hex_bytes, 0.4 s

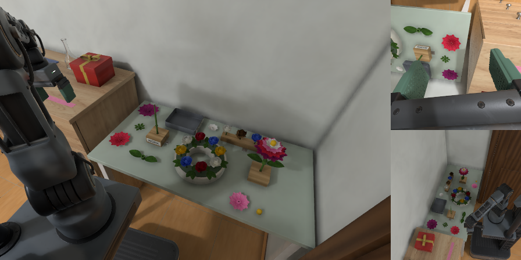R -437 398 553, 15 99 -2, -98 15 14, 94. Camera 720, 3 69 72, 100 -5 0

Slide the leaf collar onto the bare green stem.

70E455BD3B718322D93B0
